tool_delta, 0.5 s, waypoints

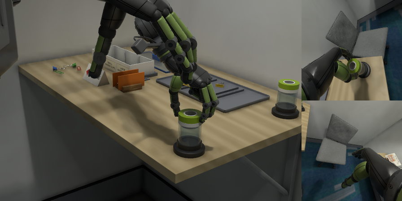R -13 165 527, 0 100 0, 100 0 -1, 96, tips 15 -12 123, 21 106 124, 4 106 125, -13 107 122, -28 104 102. L 93 385 894, 1 100 0, -90 1 44, 47, tips 15 -16 124, 24 -78 125, 6 -78 125, -10 -43 56, -22 -41 51. Base. Camera 481, 0 37 93, 100 0 0

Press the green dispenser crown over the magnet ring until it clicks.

R500501500 L500500499500500500508t500505500i500495500m500495500r499500501l500500500 B500500500
